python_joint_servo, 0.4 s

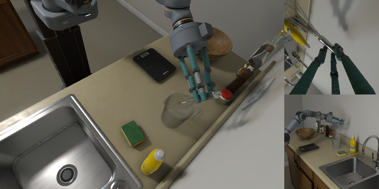R joints -18 4 47 60 -92 45 89, 913 33 338, 84 -43 -33, 49 86 12, 30. Torso joints 837. Camera 938 -274 679, -33 43 -84, 66 74 12
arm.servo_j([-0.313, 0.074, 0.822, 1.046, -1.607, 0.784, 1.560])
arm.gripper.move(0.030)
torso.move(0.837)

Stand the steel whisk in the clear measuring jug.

arm.servo_j([-0.332, 0.088, 0.907, 1.209, -1.919, 0.784, 1.959])
arm.gripper.move(0.000)
